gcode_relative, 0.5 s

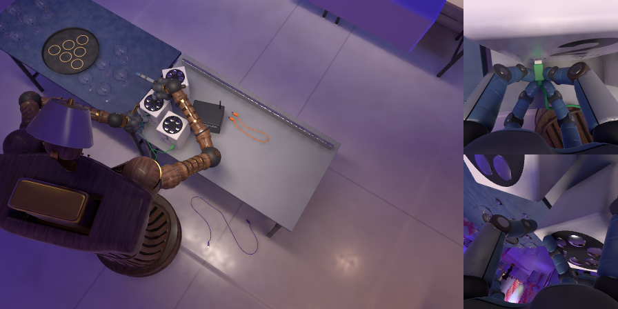R 733 -33 969, 28 51 -81, -94 31 -13, 22, tips 0 -22 178, 143 0 160, -1 20 179, -146 0 157. L 572 37 827, 44 -22 -87, 28 -88 37, 11, tips 0 17 177, 19 -7 176, 0 -14 175, -12 -1 174. Base. Camera -277 -612 2877, 35 3 -93, 22 -97 5

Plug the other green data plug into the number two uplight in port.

T1 G91 G1 X0.0 Y0.0 Z0.0 A0.0 B0.0 C0.0 S36.1
T1 M100 (middle) 2.1 2.2 0.1
T2 G91 G1 X8.3 Y-3.4 Z-0.4 A0.0 B0.0 C0.0 S0.1
